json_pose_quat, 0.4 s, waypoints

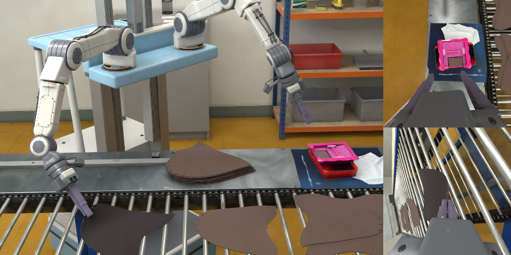R 656 -616 41, 71 9 -70, -70 -8 -71, 2. L 880 158 175, 30 29 -91, 76 -65 4, 68. Camera 1839 -1310 889, -66 63 -40, 70 71 -3
{"right": {"position": [0.656, -0.616, 0.041], "rotation": [0.290, -0.689, 0.613, -0.255], "gripper": 0.002}, "left": {"position": [0.880, 0.158, 0.175], "rotation": [0.068, -0.886, -0.412, -0.200], "gripper": 0.068}}

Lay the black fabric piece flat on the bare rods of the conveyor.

{"right": {"position": [0.652, -0.618, 0.038], "rotation": [0.289, -0.690, 0.613, -0.254], "gripper": 0.000}, "left": {"position": [0.880, 0.158, 0.174], "rotation": [0.067, -0.887, -0.411, -0.200]}}
